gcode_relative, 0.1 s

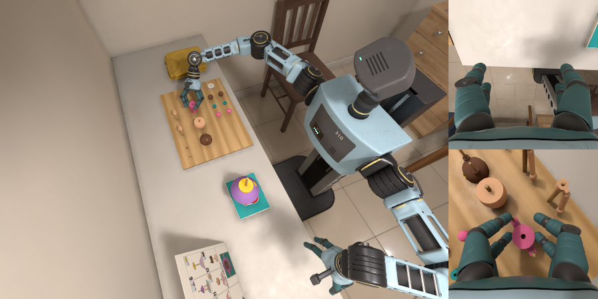R 526 -483 66, 36 47 -81, 79 -61 0, 33, tips 19 -25 131, 19 24 131, -19 26 131, -19 -26 131. L 377 361 211, 0 0 -100, 0 -100 0, 112, tips 19 66 131, 19 -66 131, -19 -66 131, -19 66 131. Base. Camera 635 244 945, -16 -43 -89, -92 39 -2

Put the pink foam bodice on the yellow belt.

T1 G91 G1 X0.0 Y-0.2 Z9.5 A0.0 B0.0 C0.0 S33.6
